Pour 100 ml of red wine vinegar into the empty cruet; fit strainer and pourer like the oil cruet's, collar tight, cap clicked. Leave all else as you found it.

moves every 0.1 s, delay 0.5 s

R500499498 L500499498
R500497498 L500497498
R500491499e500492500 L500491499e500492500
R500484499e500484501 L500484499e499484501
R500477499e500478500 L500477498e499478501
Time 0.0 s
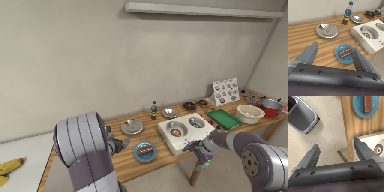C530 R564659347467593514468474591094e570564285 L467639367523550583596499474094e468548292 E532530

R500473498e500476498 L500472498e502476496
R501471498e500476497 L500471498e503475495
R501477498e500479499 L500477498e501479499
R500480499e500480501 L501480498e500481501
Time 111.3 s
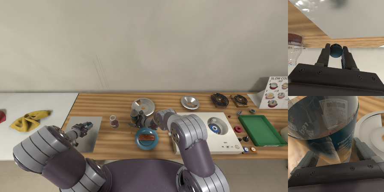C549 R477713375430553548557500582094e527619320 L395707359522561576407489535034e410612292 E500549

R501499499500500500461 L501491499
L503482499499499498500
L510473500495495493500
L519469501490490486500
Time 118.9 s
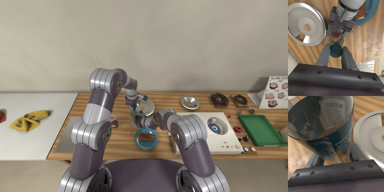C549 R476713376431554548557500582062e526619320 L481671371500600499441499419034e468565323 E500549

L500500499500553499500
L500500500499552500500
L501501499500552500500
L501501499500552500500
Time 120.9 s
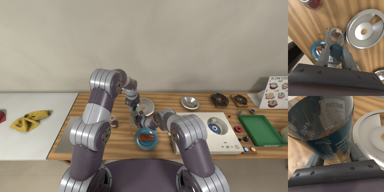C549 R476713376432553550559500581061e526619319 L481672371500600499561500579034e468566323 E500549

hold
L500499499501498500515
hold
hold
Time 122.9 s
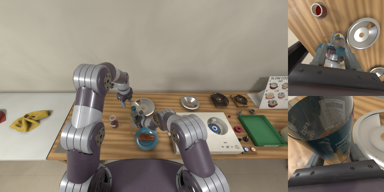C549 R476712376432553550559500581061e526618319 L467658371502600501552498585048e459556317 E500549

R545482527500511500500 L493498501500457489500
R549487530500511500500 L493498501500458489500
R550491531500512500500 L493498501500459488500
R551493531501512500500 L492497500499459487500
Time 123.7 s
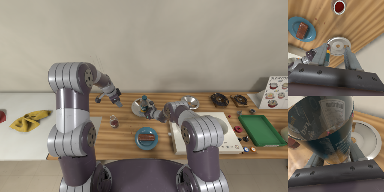C549 R501697391442553562574501568061e539605322 L457656372519596518443496582048e449552312 E500549

R552505530501511500500 L492497501496461483500
R551508530501510499500 L492497500496461483500
R550511529500510499500 L491498500495461482500
R548515527500509500500 L491498500495462481500
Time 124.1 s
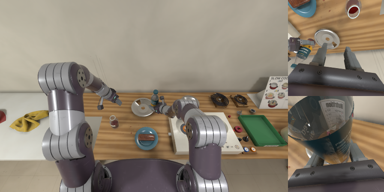C549 R523696405453553571584500555061e549607326 L454656372526592528407516534048e445551310 E500549

R542520523501508500500 L490498501495462480500
R532522518501506499500 L490497501495462480500
R520521511500504499500 L490497500495462478500
R510518505 L490497500495463478500
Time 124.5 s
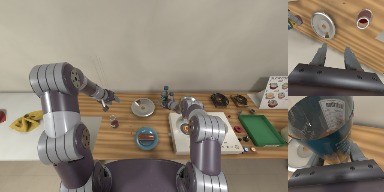C549 R544700417464553577590500543061e558615329 L450655373529588538411540478048e441550307 E500549

R503512500 L490497500495464477500
R500507499 L490497500495464477500
L489498500495464476500
L489498501495465475500
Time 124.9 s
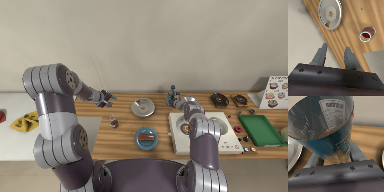C549 R558709425470553579593500536061e564629331 L446654373530582549452557433048e438551306 E500549

L489498501495465474500
L489497500496465474500
L490497500496467474500
R500499498 L489497500497467473500
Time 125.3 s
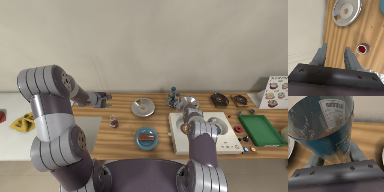C549 R559712426471553579594500535061e564634331 L442654374528576559513557419048e436551305 E500549

L489497500498469473500
L490498499498472475500
L493499499499480482500
L496498500500488489500
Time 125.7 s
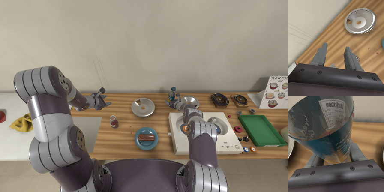C549 R559713426471553579594500535061e564634331 L437653375524570567570535438048e434552304 E500549

L498499499500494495500
L500499499
hold
hold
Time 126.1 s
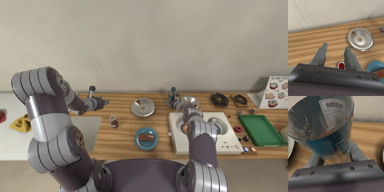C549 R559713426471553579594500535061e564634331 L433652375520565574596504471048e433552305 E500549

R500499499500500500532
hold
hold
hold
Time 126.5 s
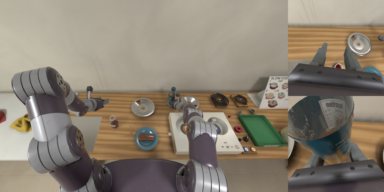C549 R559713426471553579594500535061e564634331 L433652375518564575597500476048e433553305 E500549

hold
hold
R500498497
R501496494
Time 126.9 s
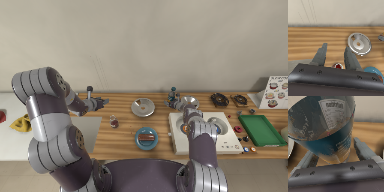C549 R559713426471553579594500535093e564634331 L433652375518564575597500476048e433552305 E500549

R504492488
R507487480
R508483472498500500500
R509479466496500499500
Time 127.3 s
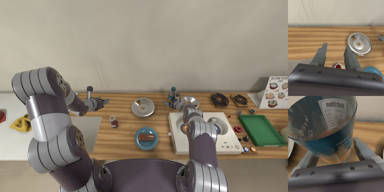C549 R559713426471553579594500535093e564634331 L433652375518564575597500476048e433553305 E500549

R504477464495498498500
R491481466495496498500
R476486469497493499500
R461491473498491500500
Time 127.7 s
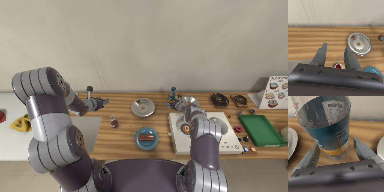C549 R562708418471554579594500534093e566624329 L433652375518564575597500476048e433553305 E500549

R452494476499489500500
R448496477500488500500
R448496477501488501500
R447496476500488501500
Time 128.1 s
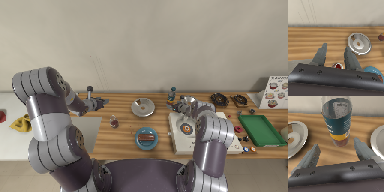C549 R559701405469559575592500539093e566609325 L433652376518564575597500476048e433553305 E500549

R448496476500487501500
R447497476500486501500
R447496476501486501500
R447496476501486501500
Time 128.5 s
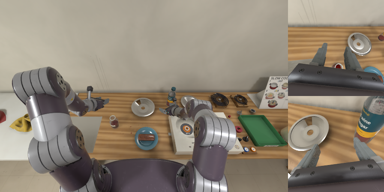C549 R538699395458559569585499552093e557604322 L433652376518564575597500476048e433553305 E500549

R449496476500486501500
R449496476500486501500
R449496476500486501500
R448496475500486501500
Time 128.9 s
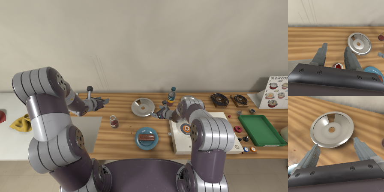C549 R516698386446559560574499567093e548601321 L433652376518564575597500476048e433553305 E500549

R448496475500486501500
R449496476501486501500
R449496476501486501500
R452496476500487501500
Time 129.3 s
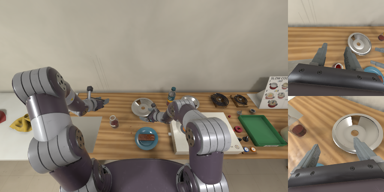C549 R495697376435558549560500580093e537600319 L433652376518564575597500476048e433553305 E500549

R457496478500489501500
R468496484500491501500
R480498489500494501500
R491498495
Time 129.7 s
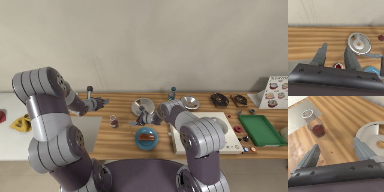C549 R474695367427558536544499590093e527600317 L433652376518564575597500476048e433553305 E500549

R498498498
hold
hold
R497505500500500501500
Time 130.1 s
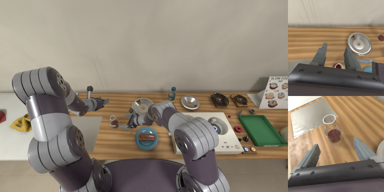C549 R460695360423557527532500595093e520600315 L433652376518564575597500476048e433553305 E500549

R491511502501500502500
R483520504501499504500
R476526507502500507500
R472528509503500508500 L501499499
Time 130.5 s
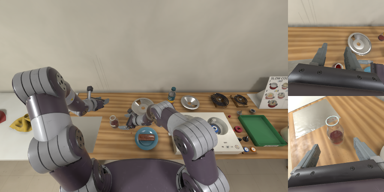C549 R459694360422557526532500595093e519600315 L433652376518564575597500476048e433553305 E500549

R471526509503500508500
R475521507502500506500
R480516505502501503500
R487509504501501502500
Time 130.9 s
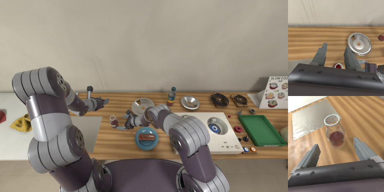C549 R451702362419552526531501595093e516612317 L433652376518564575597500476048e433553305 E500549

R493504502
R497501501
hold
hold
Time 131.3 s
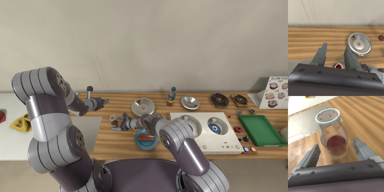C549 R441712365415545527531500595093e511629316 L433652375518564575597500476048e433552305 E500549

hold
hold
R501499499500500500465
hold
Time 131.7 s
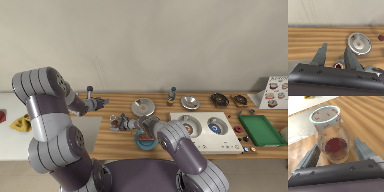C549 R438714366414544528531501595093e510632316 L433652376518564575597500476048e433552305 E500549

hold
hold
hold
hold
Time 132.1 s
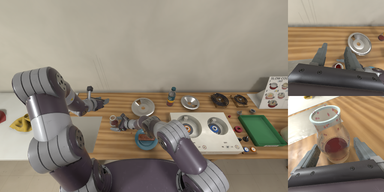C549 R438714366414544528531501595079e510632316 L433652376518564575597500476048e433553305 E500549

hold
hold
R501498499
R501494499
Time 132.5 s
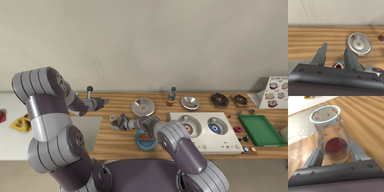C549 R438714366414544528531501595069e510632316 L433652376518564575597500476048e433553305 E500549

R501489499
R502480500501500500500
R504473500
R512468501500502500500
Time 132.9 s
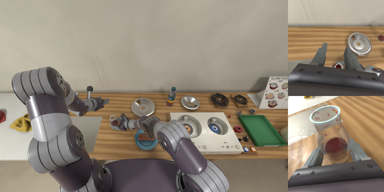C549 R438714366415544528531501595069e510632316 L433652376518564575597500476048e433553305 E500549

R522467503500505501500
R533468505500508501500
R541469506500509500500 L502499499500500500500
R546469508500510500500
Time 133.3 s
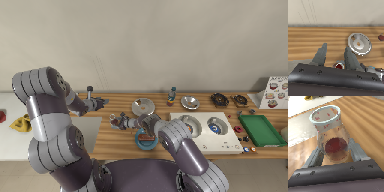C549 R439707366415544528531500595069e511624316 L433652375519564575597500476048e433552305 E500549

R547469508501511501500
R545471508501511501500
R542472507500511500500
R533478506500509500500
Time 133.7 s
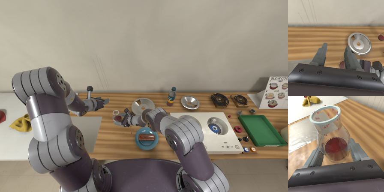C549 R452694368418545536541500591069e517609315 L433652376519564575597500476048e433553305 E500549

R522485504501506500500
R511492502
L500499499
R501498499500500501500
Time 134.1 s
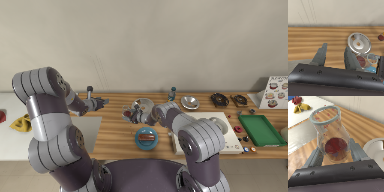C549 R470683371425544549555500584069e526596313 L433652376519564575597500476048e433553305 E500549

hold
hold
hold
hold
